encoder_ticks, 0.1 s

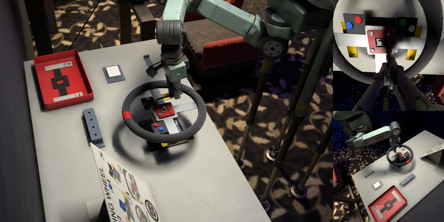R joints 36 111 -78 95 -60 103 63, 670 135 1006, -14 0 -99, 3 -100 -1, 4. Torso joints 617. Base. Camera 1033 967 1844, -26 -65 -71, -94 33 4
2454,3316,1165,3124,1367,3222,2761,4,617,0,0,2048

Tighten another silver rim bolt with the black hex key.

2454,3315,1166,3124,1365,3220,2759,0,617,0,0,2048
